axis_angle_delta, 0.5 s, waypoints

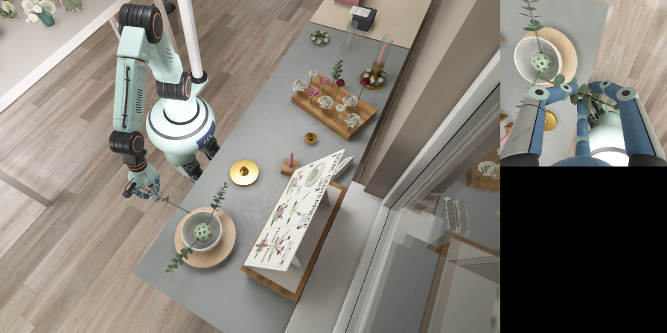R 180 -424 272, 11 -20 -97, -95 26 -16, 24, tips 0 -18 145, 17 11 146, -21 9 146. Base. Camera 760 -616 1236, -30 40 -87, 87 49 -7

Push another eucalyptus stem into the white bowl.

position: 1.2 -0.1 -3.4; rotation: 0.02 0.13 -0.99 10.5; gripper: 0.9; thumb: -0.1 0.2 -0.1; index: -0.5 -0.1 -0.1; middle: 1.0 -0.5 -0.4
base: 0.0 0.0 0.0
